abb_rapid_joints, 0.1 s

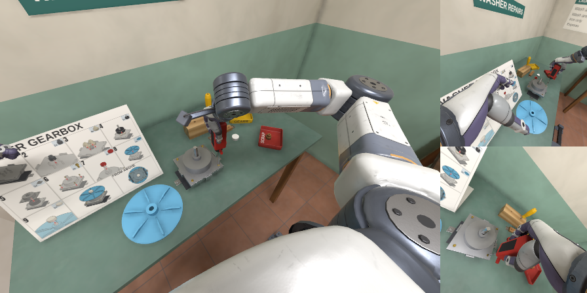R joints 84 56 -76 133 56 -95 73, 469 -205 225, -1 -10 -99, 100 -6 -1, 36, tips 15 21 124, 20 71 125, 4 72 125, -12 71 121, -28 68 109. L joints 44 70 -23 99 125 -75 8, 478 279 328, -32 -66 -68, -87 49 -7, 96, tips 15 12 123, 21 -104 125, 4 -106 125, -13 -107 122, -28 -104 102. Torso joints 690. Base. Head -28 48. Camera 118 -36 600, 59 -31 -74, -47 -88 0
T_ROB_R: MoveAbsJ [83.7,56.4,-76.4,133.0,56.2,-95.3,73.4], vmax, fine, tool0;
T_ROB_R: g_MoveTo 35.9;
T_ROB_R: Set_thumb [15.2,20.6,124.2];
T_ROB_R: Set_index [20.4,71.4,125.4];
T_ROB_R: Set_middle [4.3,71.6,125.2];
T_ROB_R: Set_ring [-12.2,71.3,120.8];
T_ROB_R: Set_little [-27.7,68.4,109.4];
T_ROB_L: MoveAbsJ [44.3,69.5,-23.3,99.1,124.7,-74.9,8.1], vmax, fine, tool0;
T_ROB_L: g_MoveTo 96.0;
T_ROB_L: Set_thumb [15.1,12.2,123.0];
T_ROB_L: Set_index [20.9,-104.4,124.7];
T_ROB_L: Set_middle [4.0,-106.2,125.3];
T_ROB_L: Set_ring [-12.6,-106.9,121.6];
T_ROB_L: Set_little [-28.2,-104.4,102.2];
Set_torso [690.3];
Set_base [0.0,0.0,0.0];
Set_head [-28.0,48.1];

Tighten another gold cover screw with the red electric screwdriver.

T_ROB_R: MoveAbsJ [83.2,56.6,-76.8,132.9,55.8,-94.9,73.4], vmax, fine, tool0;
T_ROB_R: g_MoveTo 20.7;
T_ROB_R: Set_thumb [17.3,53.5,113.2];
T_ROB_R: Set_index [20.5,52.1,120.0];
T_ROB_R: Set_middle [4.5,63.5,122.7];
T_ROB_R: Set_ring [-11.5,66.3,119.9];
T_ROB_R: Set_little [-27.5,69.1,109.4];
T_ROB_L: MoveAbsJ [44.6,69.3,-23.5,98.9,124.5,-75.0,8.2], vmax, fine, tool0;
T_ROB_L: Set_thumb [15.2,12.2,123.3];
T_ROB_L: Set_index [21.0,-105.8,124.2];
Set_base [0.0,0.1,0.0];
Set_head [-27.9,48.1];
